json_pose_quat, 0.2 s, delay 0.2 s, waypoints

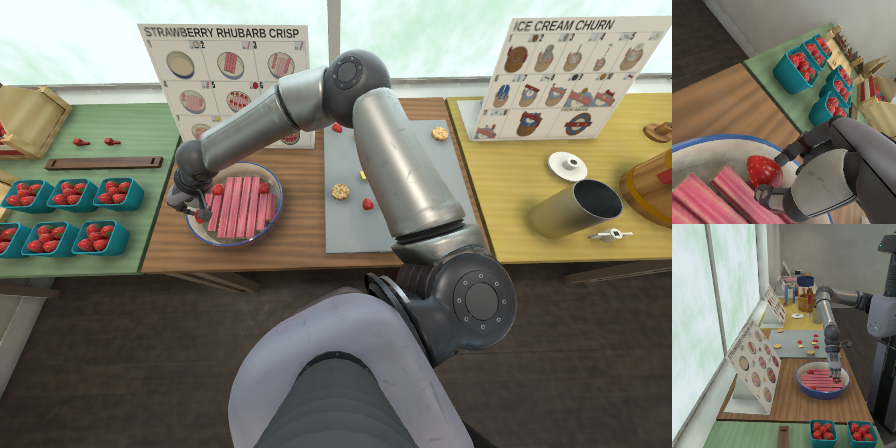R 470 172 81, -1 0 -100, 41 91 0, 13, tips 13 22 104, 13 57 105, 6 37 56, -8 35 50. Base. Head -26 67. Camera 103 -26 579, 35 -17 -92, -44 -90 0
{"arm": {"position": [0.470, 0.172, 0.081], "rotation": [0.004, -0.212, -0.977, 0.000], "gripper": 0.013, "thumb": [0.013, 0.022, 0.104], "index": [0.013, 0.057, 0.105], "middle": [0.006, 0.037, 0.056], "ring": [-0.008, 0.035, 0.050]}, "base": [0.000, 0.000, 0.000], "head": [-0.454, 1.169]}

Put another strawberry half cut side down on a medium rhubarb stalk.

{"arm": {"position": [0.470, 0.171, 0.044], "gripper": 0.001, "thumb": [0.013, 0.030, 0.102], "index": [0.014, 0.049, 0.103]}, "head": [-0.454, 1.167]}
